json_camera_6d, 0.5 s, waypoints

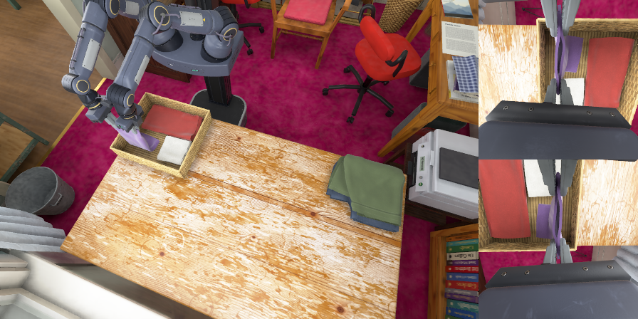R -543 -155 1030, 20 52 83, -24 85 -47, 7. L -449 -128 1013, -16 41 90, 39 -81 44, 7. Base. Camera 1837, -4 -41 -91
{"right": {"position": [-0.543, -0.155, 1.030], "rotation": [0.950, 0.110, -0.294, -0.244, 0.848, -0.470], "gripper": 0.007}, "left": {"position": [-0.449, -0.128, 1.013], "rotation": [-0.906, -0.422, 0.029, 0.389, -0.806, 0.445], "gripper": 0.007}, "base": [0.000, 0.000, 0.000]}

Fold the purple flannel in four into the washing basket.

{"right": {"position": [-0.547, -0.147, 1.034], "rotation": [0.950, 0.113, -0.290, -0.247, 0.841, -0.482], "gripper": 0.008}, "left": {"position": [-0.452, -0.119, 1.017], "rotation": [-0.900, -0.434, 0.037, 0.402, -0.795, 0.454], "gripper": 0.008}, "base": [0.000, 0.000, 0.000]}
